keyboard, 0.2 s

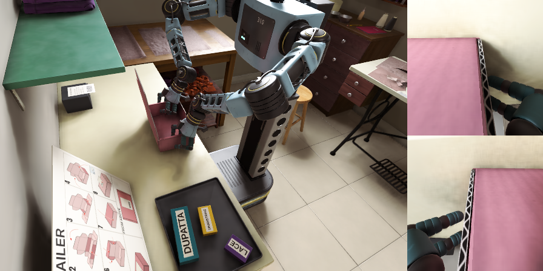R -150 699 846, -52 84 -18, 38 4 -92, 32, tips 19 -24 109, 19 24 109, -19 24 109, -19 -23 109. L -62 708 638, -45 87 -21, 38 -3 -93, 31, tips 19 24 109, 19 -24 109, -19 -24 109, -19 24 109. Base. Camera 1517, 5 71 71, 100 -7 0

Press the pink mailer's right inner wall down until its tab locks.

R> f2 x1
